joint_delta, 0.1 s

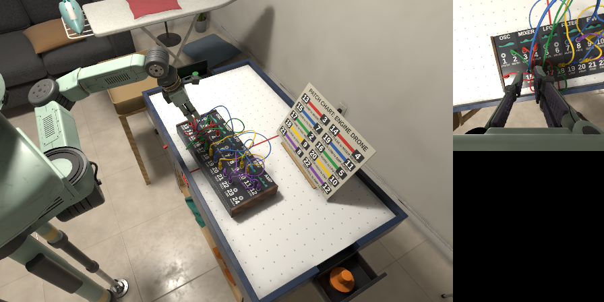R joints -74 93 70 119 83 87 -17, 687 63 938, 30 -17 -94, -50 -86 0, 21. Torso joints 614. Base. Camera 201 -526 1660, 47 41 -78, 66 -75 0

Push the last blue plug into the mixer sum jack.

R532562444432425562507540 B500500500
